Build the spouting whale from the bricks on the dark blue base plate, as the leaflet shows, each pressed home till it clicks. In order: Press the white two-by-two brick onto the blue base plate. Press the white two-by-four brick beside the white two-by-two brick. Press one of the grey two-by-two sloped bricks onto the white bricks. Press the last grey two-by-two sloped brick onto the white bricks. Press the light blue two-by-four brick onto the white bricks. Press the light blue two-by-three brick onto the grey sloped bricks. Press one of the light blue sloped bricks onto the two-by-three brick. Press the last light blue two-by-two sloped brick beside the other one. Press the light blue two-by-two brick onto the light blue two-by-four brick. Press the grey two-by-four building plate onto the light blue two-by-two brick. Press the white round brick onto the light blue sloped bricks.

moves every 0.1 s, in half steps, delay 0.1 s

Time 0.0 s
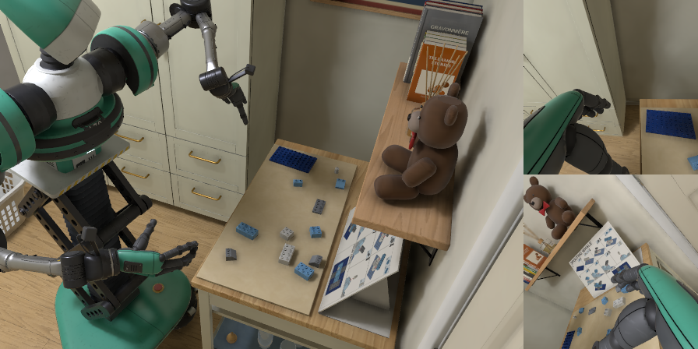C540 R459700424547511587587512452096t515488623i521606624m504606625r487607622l472604602e340716426 L497693552542591503509500400096t515512623i521394624m504394625r487393622l472396602e456632602

hold
Rm500498500
Ri498500500m500481499r500489501l500498501
Ri496500500m500456485r500458494l502476507
Ri495500500m502446462r502437467l506446496
Rm502461457r503451448l507440468
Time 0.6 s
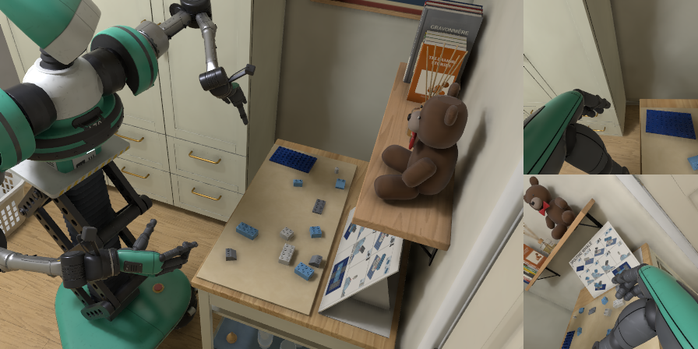C540 R459700424547511587587512452080t515488623i517606624m504560608r488560612l475575609e340716426 L497693552542591503509500400096t515512623i521394624m504394625r487393622l472396602e456632602

Ri498500500m502484470l505463455
Rl501490466
Rm500499494
Rm500500496r500500498l500502495
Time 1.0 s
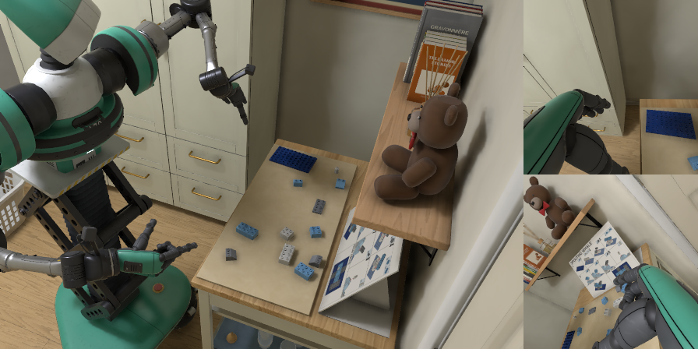C540 R459700424547511587587512452072t515488623i515605624m506544577r490539570l478538563e340716426 L497693552542591503509500400096t515512623i521394624m504394625r487393622l472396602e456632602

Rr500501496l501501497 Lm500502500
Rr500501496 Li498500500m500519499r500511501l500502501
Rr500500498l500500499 Li496500500m500544485r500542494l502524507
Rr500500499 Li495500500m502554462r502563467l506554496
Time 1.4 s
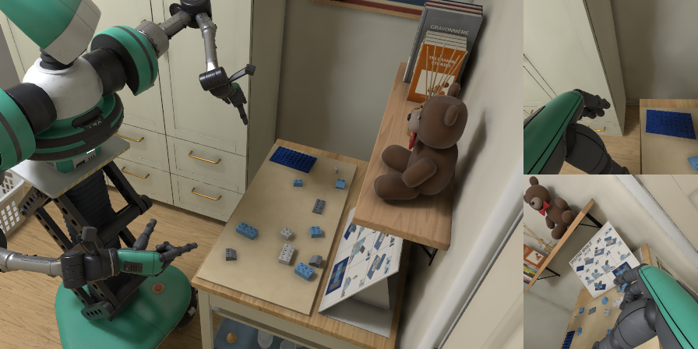C540 R459700424547511587587512452072t515488623i515606624m506544575r490540567l479539560e340716426 L497693552542591503509500400090t515512623i519395624m504418622r487412622l472403606e456632602

Lm502539457r503549448l507560468
Li498500500m502516470l505537455
Ll501510466
Lm500501494
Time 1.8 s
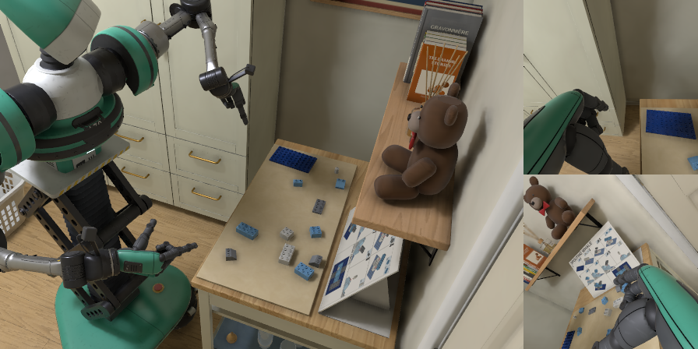C540 R459700424547511587587512452072t515488623i515606624m506544575r490540566l479539560e340716426 L497693552542591503509500400071t515512623i515395624m506456578r490460571l479462566e456632602

Lm500500496r500500498l500498495
R500498500 Lr500499496l501499497
R503494499504500500500
R505488498510502498500 Lr500500498l500500499
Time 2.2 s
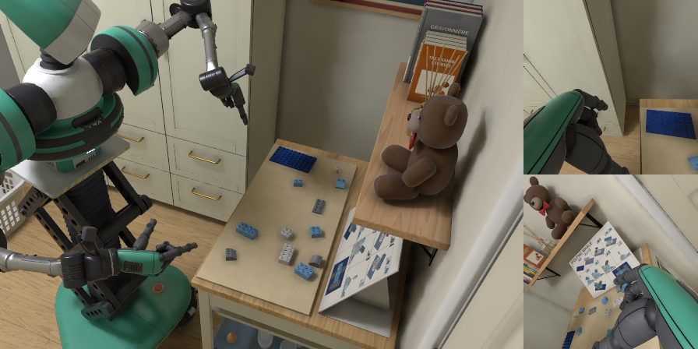C540 R459699424547510588587513452072t515488623i515606624m506544575r490540566l479539560e340716426 L497693552542591503509500400072t515512623i515394624m506456575r490460567l479461560e456632602

R511480497516504499500e504498493 Lr500500499
R514470494521506498500e505496487
R518460491529506497500e509496487
R519454489535506498500e513498489
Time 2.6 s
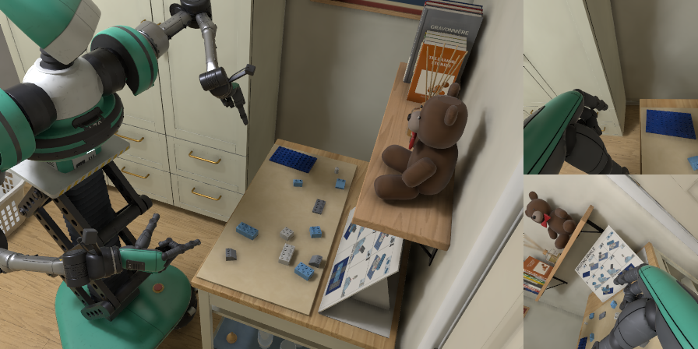C540 R462693423550496586585519451072t515488623i515606624m506544575r490540566l479539560e341716424 L497693552542591503509500400072t515512623i515394624m506456575r490460566l479461560e456632602

R523446487542506497500e514496485
R525442482551506497500e516496481
R525436477557504498500e517494480
R525432473562504498500e519494481
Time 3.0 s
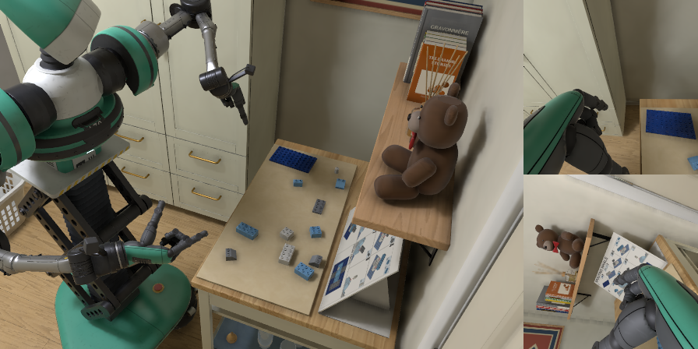C540 R468680419553466577584535458072t515488623i515606624m506544575r490540566l479539560e345715420 L497693552542591503509500400072t515512623i515394624m506456575r490460566l479461560e456632602

R525430465569502497500e520492479
R525430461575500498500e521490477
R525430456580498498500e523488473
R523434451587496497500e523488473
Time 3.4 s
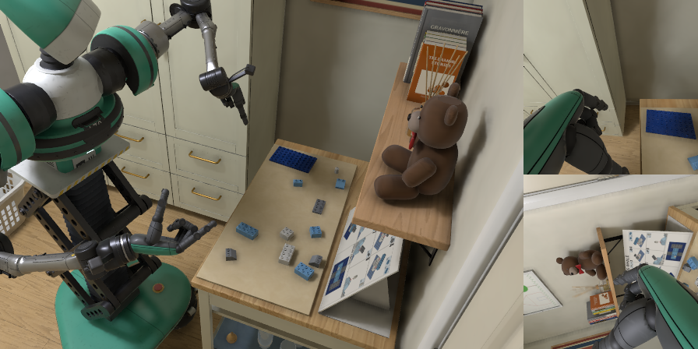C540 R473663410553431548584551481072t515488623i515606624m506544575r490540566l479539560e350713415 L497693552542591503509500400072t515512623i515394624m506456575r490460566l479461560e456632602

R524442445591492497500e524486472
R524448440596488498500e524482470
R525456439600486498500
R526466437603484497500
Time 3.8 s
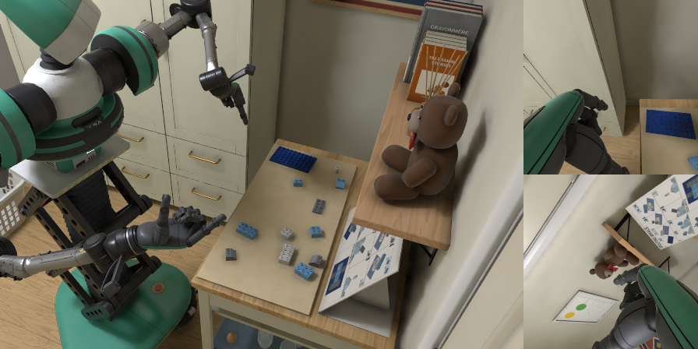C540 R478651395551414495584548524072t515488623i515606624m506544575r490540566l479539560e355709409 L497693552542591503509500400072t515512623i515394624m506456575r490460566l479461560e456632602

R526476437604482495500
R526486437607482494500
R526496441609482493500e524472467
R526504446610482491500e521468468
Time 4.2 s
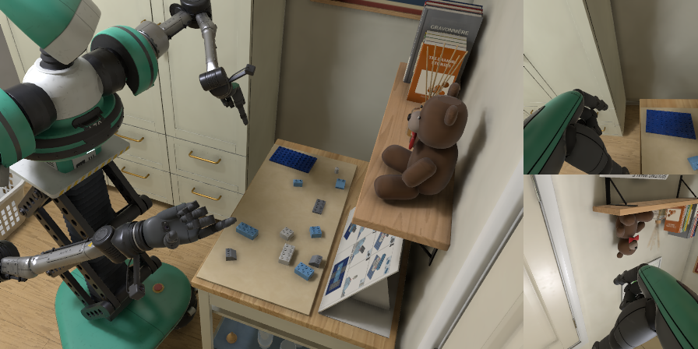C540 R484649380552438441580511559072t515488623i515606624m506544575r490540566l479539560e361704403 L497693552542591503509500400072t515512623i515394624m506456575r490460566l479461560e456632602

R524510449609484489500e521468468
R521516455608486486500e520466470
R520524461609488484500e517466471
R517524466608494482500e516464472
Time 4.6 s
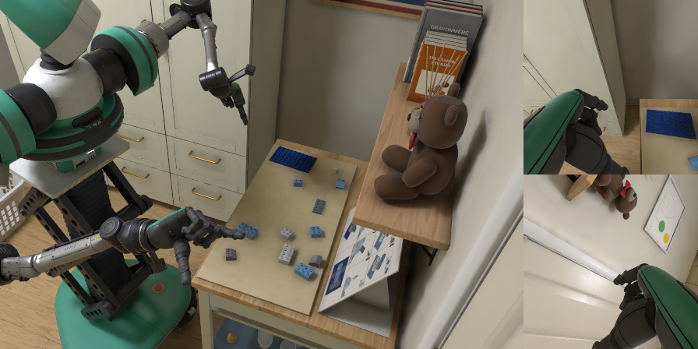C540 R489655369556493417572455553072t515488623i515606624m506544575r490540566l479539560e365697397 L497693552542591503509500400072t515512623i515394624m506456575r490460566l479461560e456632602

R515528472606498482500e517464475
R510528476602502481500e515464476
R507526479599508479500e513464475
R500524482595512477500e512464477
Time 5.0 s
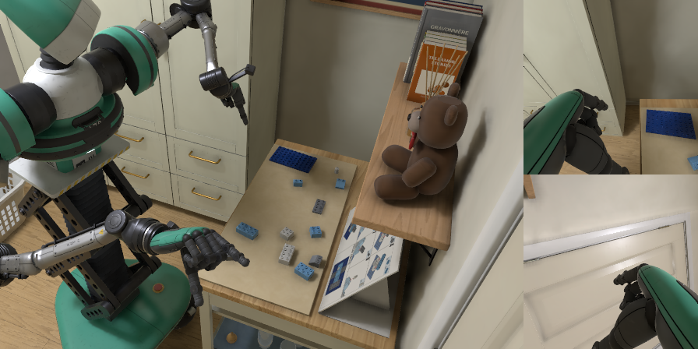C540 R492663363557544431563423503072t515488623i515606624m506544575r490540566l479539560e369690391 L497693552542591503509500400072t515512623i515394624m506456575r490460566l479461560e456632602

R496524482590516479500e508464480
R493522483585522479500e509464482
R490520484581526479500e509466482
R487518486574528479500e506468483
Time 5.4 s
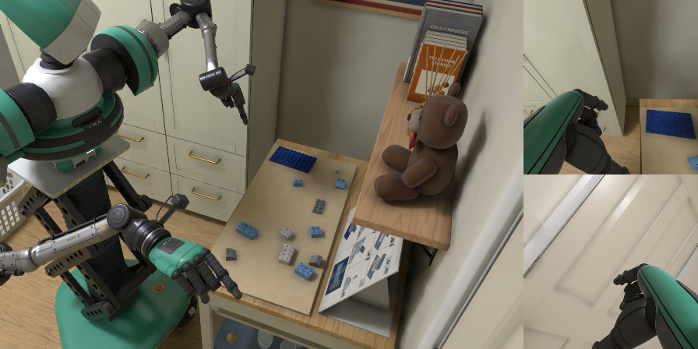C540 R490669361558570459546430446072t515488623i515606624m506544575r490540566l479539560e370683387 L497693552542591503509500400072t515512623i515394624m506456575r490460566l479461560e456632602

R483516485568530481500e506468485
R480512485561532482500e505468487
R480510487555534485500e505472489
R478510486548534486500e505474491
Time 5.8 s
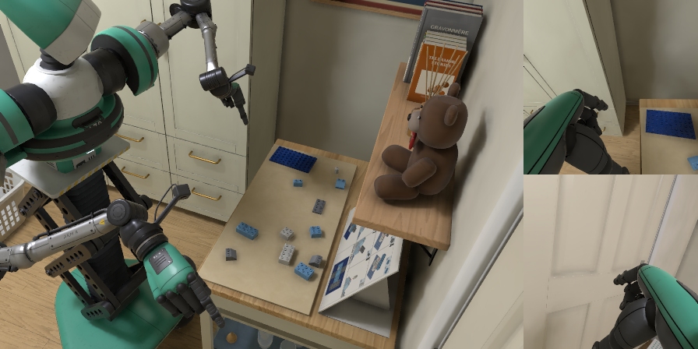C540 R486672358561576479521459411072t515488623i515606624m506544575r490540566l479539560e371676385 L497693552542591503509500400072t515512623i515394624m506456575r490460566l479461560e456632602

R478508486543532486500e502476492
R479508489538530488500e504478493
R480508492531528491500e501482494
R480504492526526493500e501484494
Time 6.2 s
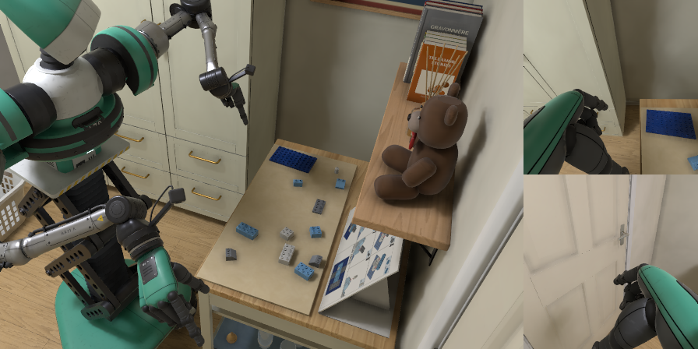C540 R482674356564575486497484401072t515488623i515606624m506544575r490540566l479539560e371672383 L497693552542591503509500400072t515512623i515394624m506456575r490460566l479461560e456632602

R481504493522522493500e500486496
R485502494518518496500e502486496
R488500496513514497500e501490498
R492500498508510497500e501494498
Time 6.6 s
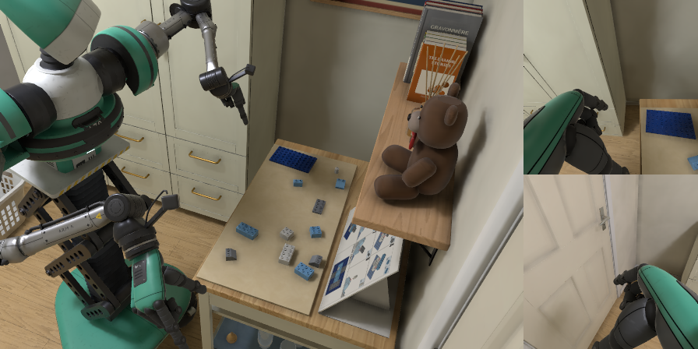C540 R479675355565574487482498402072t515488623i515606624m506544575r490540566l479539560e371669382 L497693552542591503509500400072t515512623i515394624m506456575r490460566l479461560e456632602

R496502498
hold
R500500500
hold
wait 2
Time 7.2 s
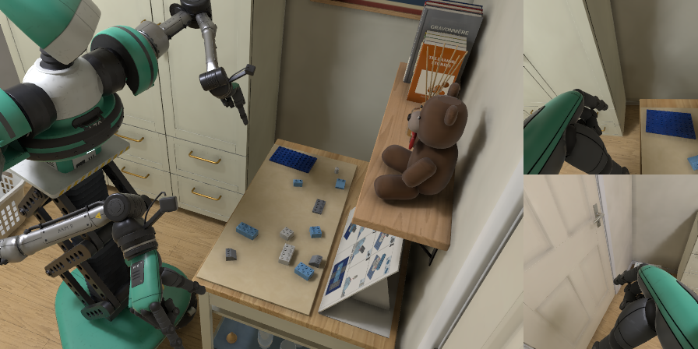C540 R478675354566574486480500402072t515488623i515606624m506544575r490540566l479539560e371669382 L497693552542591503509500400072t515512623i515394624m506456575r490460566l479461560e456632602

L497502496497500501500
L494510490491498504500
L490518479484498510500
L485526468477496515500
L480532456468496519500e501514503
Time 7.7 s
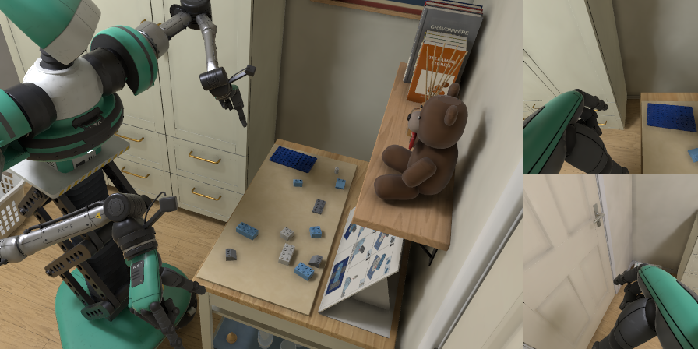C540 R478675354566574486480500402072t515488623i515606624m506544575r490540566l479539560e371669382 L495696549537593496510492401072t515512623i515394624m506456575r490460566l479461560e457635602

L474534442459494522500e499508502
L464532425451490526500e501520503
L458528406443488532500e504532505
L455514391435484534500e503532504
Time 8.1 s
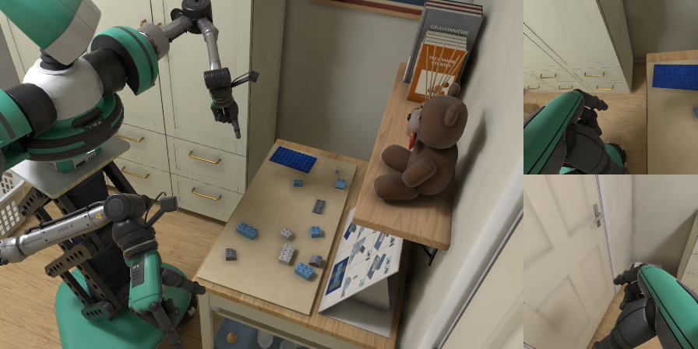C540 R478675354566574486480500402072t515488623i515606624m506544575r490540566l479539560e371669382 L488703534523592469520464409072t515512623i515394624m506456575r490460566l479461560e457640603

L451498376428480539500e504536502
Re501500498 L452474361423476544500e508536497
L456446354420472546500
L463422353418468555500
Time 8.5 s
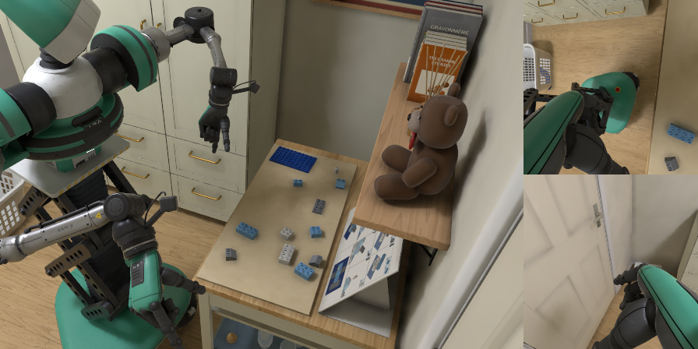C540 R478675354566574486480500402072t515488623i515606624m506544575r490540566l479539560e371669382 L478700505507569428547434441072t515512623i515394624m506456575r490460566l479461560e459649602

L477388356416464558500e514542485
L495366365417458565500e518536482
L516348382420456572500e520534479
L540342401424454578500e521542473
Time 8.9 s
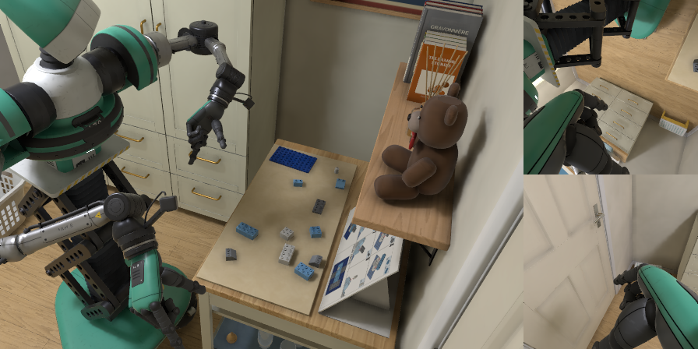C540 R478675354566574486480500402072t515488623i515606624m506544575r490540566l479539560e371669382 L474675475512521403584445498072t515512623i515394624m506456575r490460566l479461560e463658598

L564340420430452583500e523536469
L582356441438454590500e525534464
L594378456449458595500e528536458
L604408464459460601500e528534454
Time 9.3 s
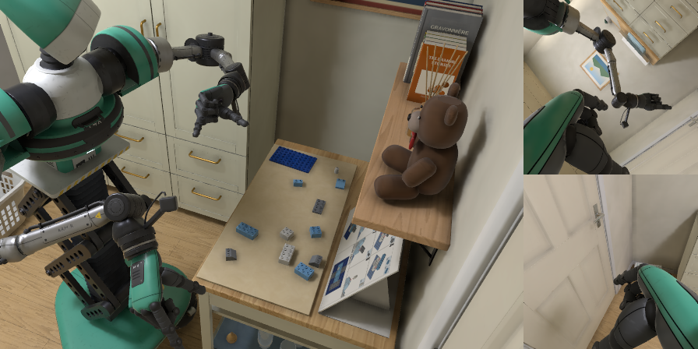C540 R478675354566574486480500402072t515488623i515606624m506544575r490540566l479539560e371669382 L489642460541493409591512540072t515512623i515394624m506456575r490460566l479461560e469665590

L604444468469466603500e527530451
L595480468479472606500
L581514465489478609500
L564540463496484608500e521522450
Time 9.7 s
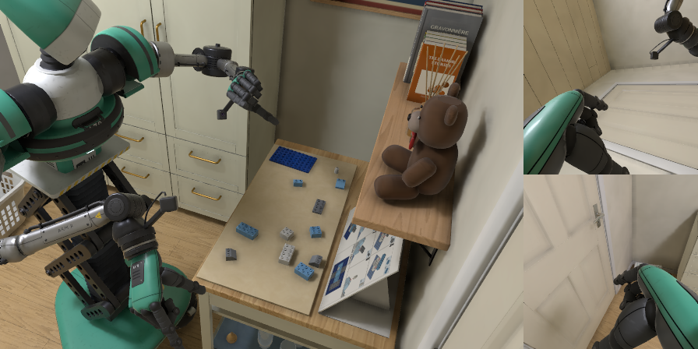C540 R478675354566574486480500402072t515488623i515606624m506544575r490540566l479539560e371669382 L511633454559517421544575549072t515512623i515394624m506456575r490460566l479461560e475668580

L543558464501490606500e518522453
L523574464506496607500
L506580467510498602500
L489578469511498596500
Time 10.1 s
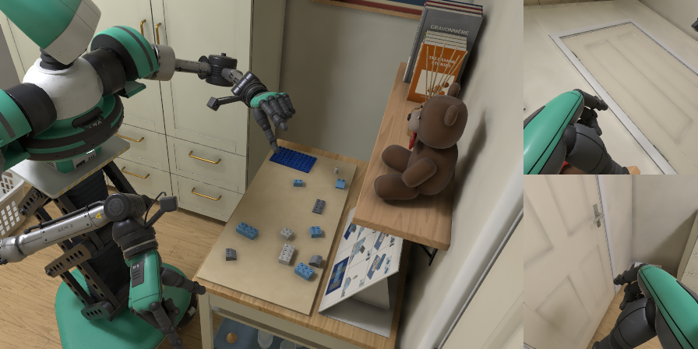C540 R478675354566574486480500402072t515488623i515606624m506544575r490540566l479539560e371669382 L518648446533556424476583551072t515512623i515394624m506456575r490460566l479461560e478671572

L476574472512500590500
L469566477513500583500
L465556484515502575500e507498477
L462548487514502565500e507494481
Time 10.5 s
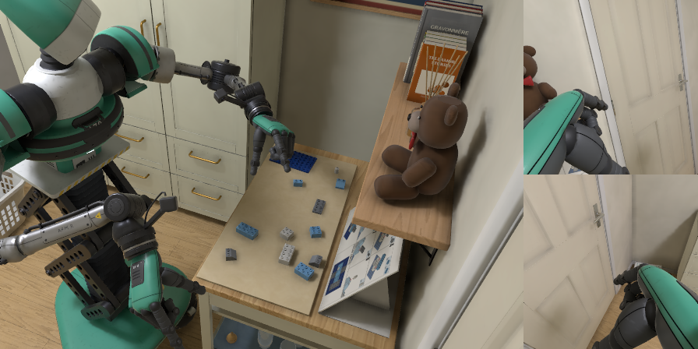C540 R478675354566574486480500402072t515488623i515606624m506544575r490540566l479539560e371669382 L511664441490571430432547557072t515512623i515394624m506456575r490460566l479461560e480672565

L464538491514502557500e506496483
L467532494514502548500e506500485
L471522496510502537500e504500488
L477516497509500527500e503500490
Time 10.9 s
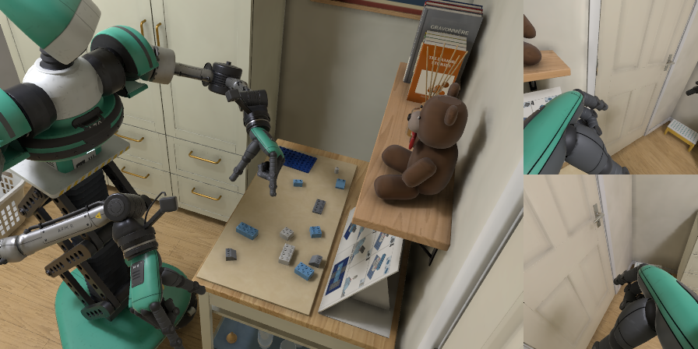C540 R478675354566574486480500402072t515488623i515606624m506544575r490540566l479539560e371669382 L503672439462567437421512560072t515512623i515394624m506456575r490460566l479461560e481672562

L485508499506500519500e502498492
L491504500503500511500
hold
L500500500
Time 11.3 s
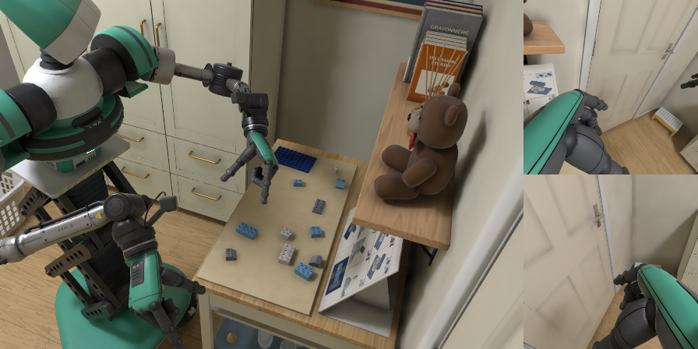C540 R478675354566574486480500402072t515488623i515606624m506544575r490540566l479539560e371669382 L500674439453564439420500561072t515512623i515394624m506456575r490460566l479461560e481672562

hold
hold
B500501502
B498504510
B494509524
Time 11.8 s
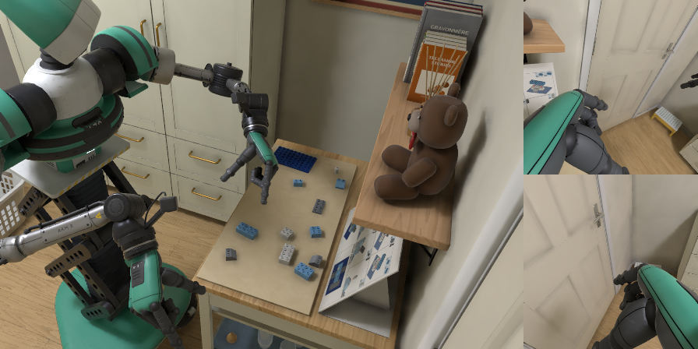C540 R479675355566574487481500402072t515488623i515606624m506544575r490540566l479539560e372669383 L500674440454564439420500560072t515512623i515394624m506456575r490460566l479461560e481672563

B490514539
B487518552
B485522563
B483525570
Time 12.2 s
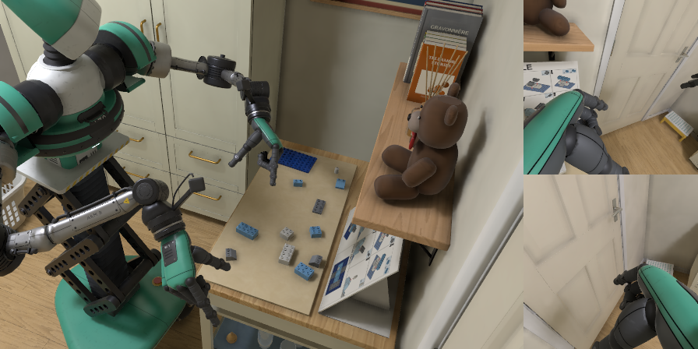C540 R496675377567574495493500400072t515488623i515606624m506544575r490540566l479539560e389669392 L506674463462564434413500550072t515512623i515394624m506456575r490460566l479461560e470672586

B482526574
B482525573
B483524569
B484522562
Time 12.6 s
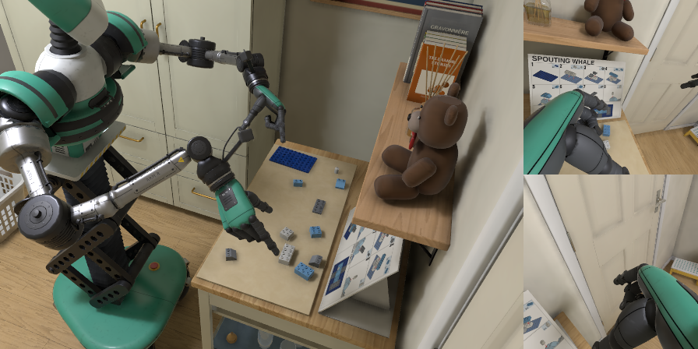C540 R519675418566574509514500401072t515488623i515606624m506544575r490540566l479539560e411669410 L511674505477564427405500530072t515512623i515394624m506456575r490460566l479461560e449672617

B487518552
B491513538
R501502494502500501500 B495508522
hold
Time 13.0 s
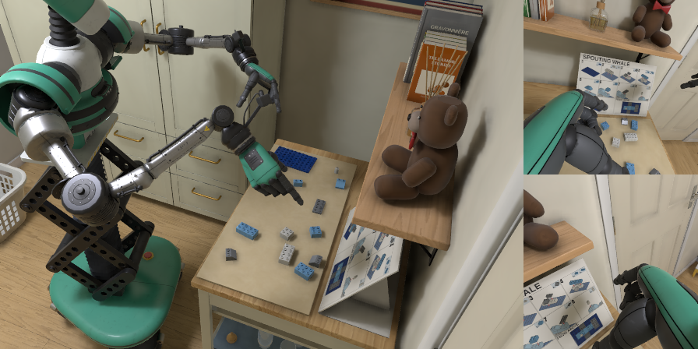C540 R528674447565574518528499404072t515488623i515606624m506544575r490540566l479539560e421669421 L508674532487564424401500517072t515512623i515394624m506456575r490460566l479461560e435672631

hold
hold
hold
hold
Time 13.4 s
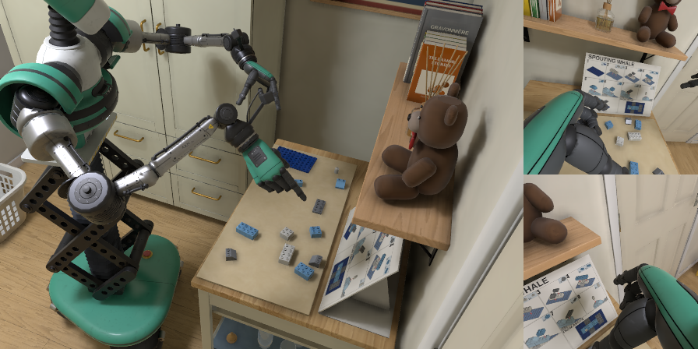C540 R529675447564574519528500404072t515488623i515606624m506544575r490540566l479539560e421669422 L508674532487564425401500516072t515512623i515394624m506456575r490460566l479461560e434672632

hold
hold
hold
R501502498 L501502498
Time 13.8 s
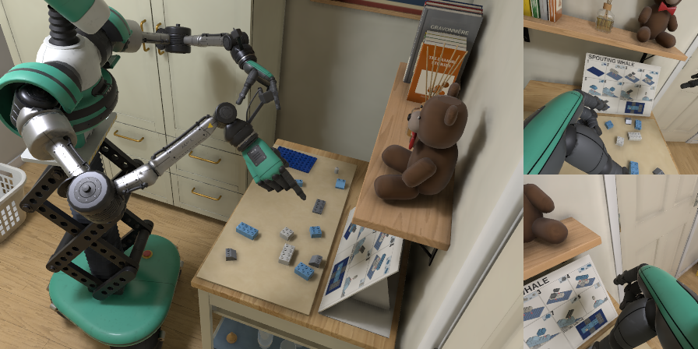C540 R528675447564574519528500404072t515488623i515606624m506544575r490540566l479539560e421669422 L508674532487564424401500516072t515512623i515394624m506456575r490460566l479461560e434672632

R500508500e504522506 L500508500e502516496
R499520502e505546512 L499520502e503534495
R500534500e507562513 L500532500e504550493
R503540499e508566511 L503540499e505558494
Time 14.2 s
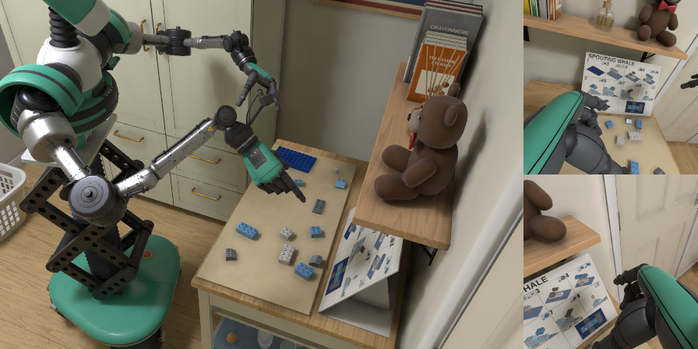C540 R528678447564575519529500404072t515488623i515606624m506544575r490540566l479539560e422677423 L508677532487564425401500516072t515512623i515394624m506456575r490460566l479461560e435678631

R503550499e510574512 L501550498e505562496
R501554498e508576511 L500556500499500502500e504564497
R500552500499500502500e508572511 L500548500e506560496
R500546500e510566507 L500544500e508556497
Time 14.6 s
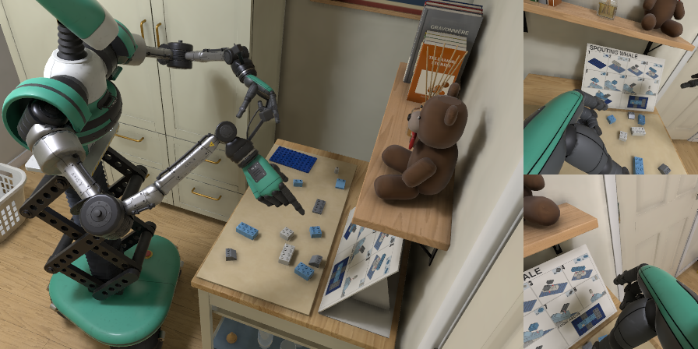C540 R529689447564575519529500404072t515488623i515606624m506544575r490540566l479539560e423692425 L508688532487564424401499516072t515512623i515394624m506456575r490460566l479461560e436692630

R500542500e511564505 L500542500e510556498
R500542500e511564505 L500544500502500501500e510556498
R500544500e510564507 L500544500e510556498
R500544500e508564506 L500542500e507554499
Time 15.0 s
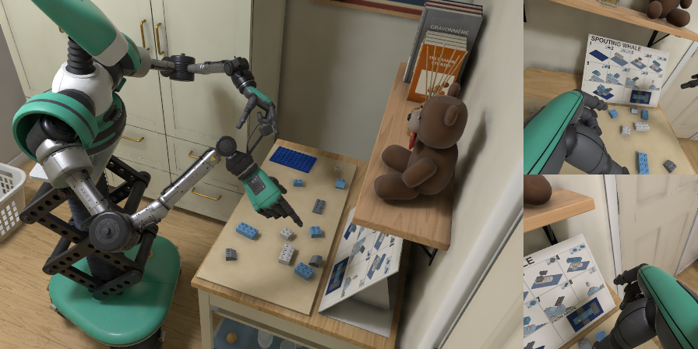C540 R529699447563575519529500404072t515488623i515606624m506544575r490540566l479539560e425706427 L509698532487564425401499516072t515512623i515394624m506456575r490460566l479461560e437704630

R500542500e511562505 L500540500e509554500
R500542500e512562506 L500540500e509554500
R500540500e512562506 L500540500e511554501
R501540498e512562506 L500540500e511554501
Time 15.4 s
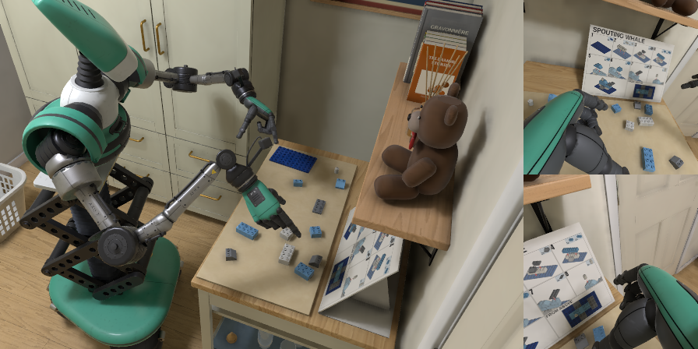C540 R529709447563575519529500404072t515488623i515606624m506544575r490540566l479539560e427719428 L509707532487564425401499516072t515512623i515394624m506456575r490460566l479461560e439715630

R500540500e514564507 L500542500e511556501
R500544500e513566509 L498542499e511558501
R498540499e515566510 L498540499e512558499
R498540499e517566511 L500540500e512558499
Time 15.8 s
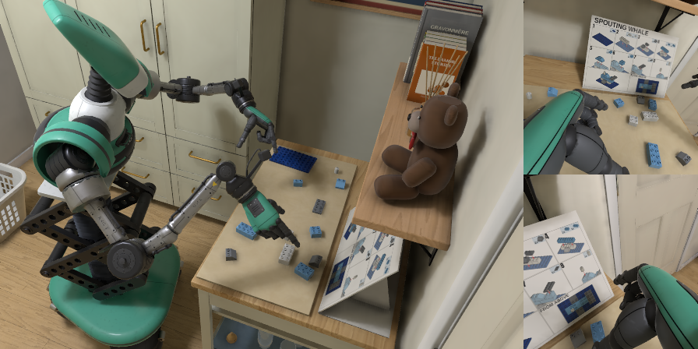C540 R529718447563575519529500404072t515488623i515606624m506544575r490540566l479539560e430733430 L508716532487564425401499516072t515512623i515394624m506456575r490460566l479461560e442727630

R499540502e518568514 L500540500e512558499
R500538500e520566515 L498536499e513558500
R498532499e523566516 L497532501e516556499
R496526498e527564518 L497526501e520556497
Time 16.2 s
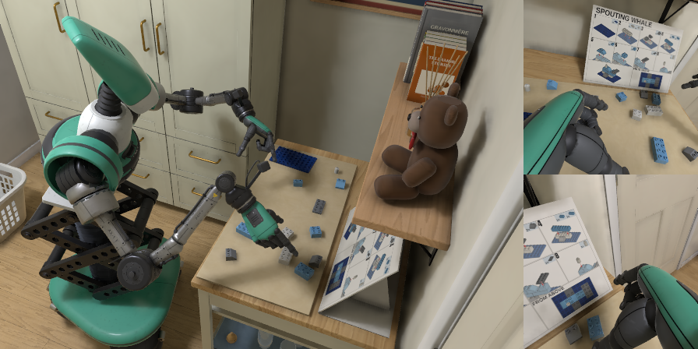C540 R529726447563575519529501404072t515488623i515606624m506544575r490540566l479539560e434748433 L508724532487564425401499516072t515512623i515394624m506456575r490460566l479461560e445739630

R497516501501500498500e526554520 L497518501e518546496
R498502499e518534523 L498504499499502497500e512526495
R498494499499502497500e507514517 L496496498e502508496
R497498501
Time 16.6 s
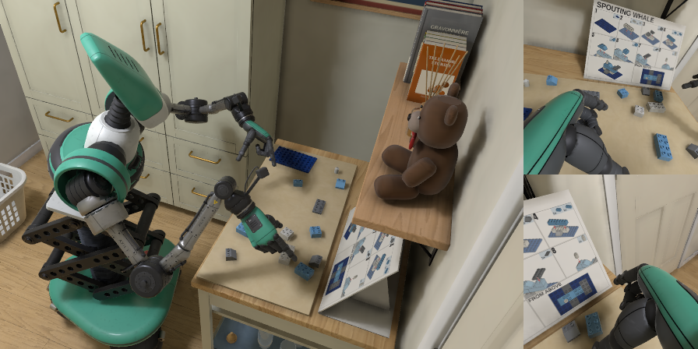C540 R529728447564574520529501404072t515488623i515606624m506544575r490540566l479539560e439755437 L508727532487564425401500517072t515512623i515394624m506456575r490460566l479461560e447746629

hold
hold
L505506498
L514510487500504500500t500494502i500505502
